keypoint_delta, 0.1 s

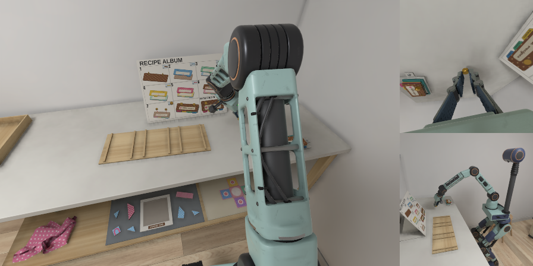R 189 514 683, 45 82 35, -61 0 79, 17. Base. Camera 580, 0 68 74, 100 0 0

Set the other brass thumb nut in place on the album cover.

R527491487499500500509500492
